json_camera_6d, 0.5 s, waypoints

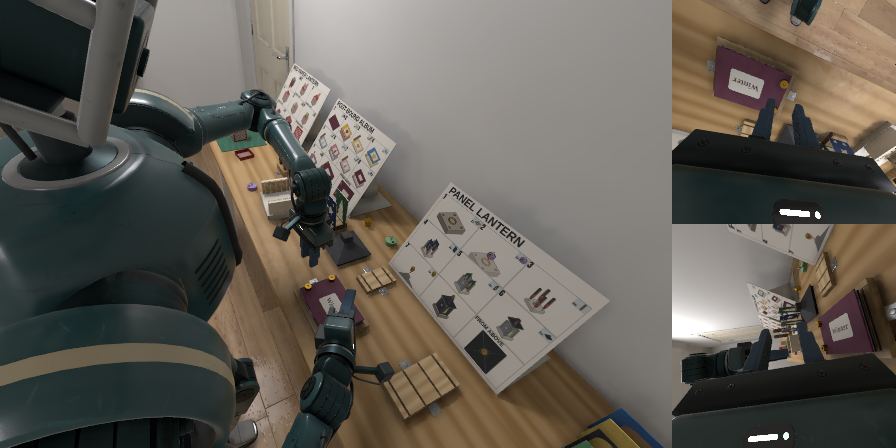R 30 164 644, 22 -47 85, 5 88 47, 36. L -64 79 749, -8 75 66, -59 -57 57, 25. Base. Camera 714, 7 -75 -66
{"right": {"position": [0.030, 0.164, 0.644], "rotation": [0.973, 0.061, -0.221, 0.053, 0.879, 0.473], "gripper": 0.036}, "left": {"position": [-0.064, 0.079, 0.749], "rotation": [-0.804, 0.342, -0.487, -0.590, -0.569, 0.573], "gripper": 0.025}, "base": [0.000, 0.000, 0.000]}

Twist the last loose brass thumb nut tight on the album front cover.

{"done": true}
